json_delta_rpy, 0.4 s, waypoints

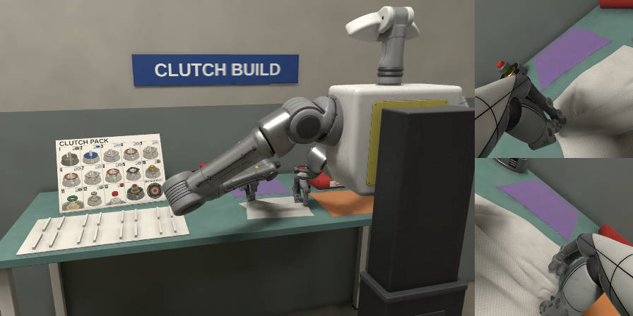R 469 58 29, -1 0 -100, 100 0 -1, 51, tips 13 17 134, 25 85 135, 7 85 135, -11 43 71. L 476 267 54, 1 0 -100, -100 0 -1, 0, tips 19 -53 128, 29 -56 136, 4 -36 126, -11 -47 60. Base. Camera -825 635 564, 94 -23 -25, -24 -97 0

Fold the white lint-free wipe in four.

{"right": {"position": {"x": -0.7, "y": 0.2, "z": -13.8}, "rotation": {"roll": 0.0, "pitch": -0.1, "yaw": 0.0}, "thumb": {"thumb_x": -0.2, "thumb_y": 0.1, "thumb_z": 0.0}, "index": {"index_x": 0.0, "index_y": 0.1, "index_z": 0.0}, "middle": {"middle_x": 0.0, "middle_y": -0.4, "middle_z": -0.1}, "ring": {"ring_x": 0.0, "ring_y": 0.0, "ring_z": 0.1}}, "left": {"position": {"x": 0.1, "y": 0.1, "z": -0.1}, "thumb": {"thumb_x": 1.5, "thumb_y": -22.8, "thumb_z": -13.9}, "index": {"index_x": -11.3, "index_y": 26.4, "index_z": -12.4}, "middle": {"middle_x": -0.4, "middle_y": 1.7, "middle_z": -1.3}, "ring": {"ring_x": 0.0, "ring_y": -0.1, "ring_z": 0.0}}, "base": {"forward": 0.1, "left": 0.0, "turn_left": 0.0}}
